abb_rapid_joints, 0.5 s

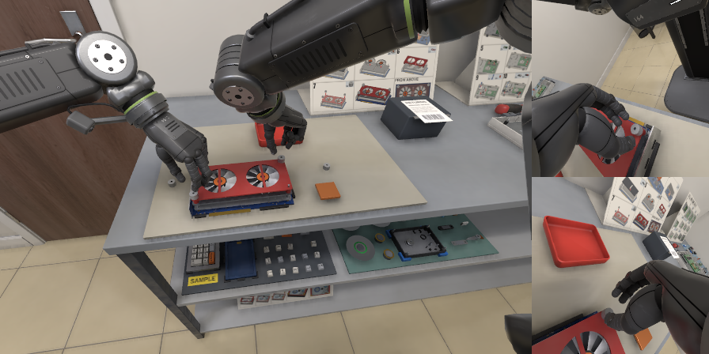R joints 138 9 -133 99 105 -79 125, 516 -94 90, 0 0 -100, 57 -82 0, 22, tips 13 22 105, 20 57 106, 5 57 105, -8 34 56, -18 33 50. L joints 108 40 -97 97 138 -78 -69, 438 85 91, 0 0 -100, 54 84 0, 22, tips 12 -22 104, 20 -57 105, 5 -57 105, -8 -34 56, -18 -33 50. Torso joints 533. Base. Camera 134 -10 386, 70 -10 -71, -14 -99 0
T_ROB_R: MoveAbsJ [138.4,8.8,-133.1,99.1,105.5,-79.4,125.0], vmax, fine, tool0;
T_ROB_R: g_MoveTo 22.1;
T_ROB_R: Set_thumb [12.8,22.1,104.6];
T_ROB_R: Set_index [19.7,57.0,105.9];
T_ROB_R: Set_middle [5.3,56.6,105.5];
T_ROB_R: Set_ring [-8.4,33.8,55.7];
T_ROB_R: Set_little [-18.1,32.5,50.3];
T_ROB_L: MoveAbsJ [107.7,40.0,-96.9,96.8,138.0,-78.4,-68.9], vmax, fine, tool0;
T_ROB_L: g_MoveTo 21.7;
T_ROB_L: Set_thumb [12.3,-22.3,104.0];
T_ROB_L: Set_index [20.2,-56.8,105.3];
T_ROB_L: Set_middle [5.4,-56.5,105.1];
T_ROB_L: Set_ring [-8.4,-33.8,55.7];
T_ROB_L: Set_little [-17.9,-32.7,50.3];
Set_torso [532.9];
Set_base [0.0,0.0,0.0];

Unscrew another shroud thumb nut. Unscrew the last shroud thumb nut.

T_ROB_R: MoveAbsJ [138.3,9.1,-133.2,99.6,105.1,-79.0,125.0], vmax, fine, tool0;
T_ROB_R: Set_thumb [12.9,22.0,104.7];
T_ROB_R: Set_index [19.4,57.4,105.8];
T_ROB_R: Set_middle [5.2,56.7,105.5];
T_ROB_R: Set_ring [-8.4,33.9,55.8];
T_ROB_R: Set_little [-17.9,32.5,50.4];
T_ROB_L: MoveAbsJ [107.6,40.0,-96.9,97.2,137.8,-78.0,-68.7], vmax, fine, tool0;
T_ROB_L: g_MoveTo 21.3;
T_ROB_L: Set_thumb [12.1,-22.3,104.0];
T_ROB_L: Set_index [20.2,-56.7,105.4];
T_ROB_L: Set_ring [-8.4,-33.8,56.1];
T_ROB_L: Set_little [-17.8,-32.7,50.4];
Set_base [0.2,0.0,0.0];
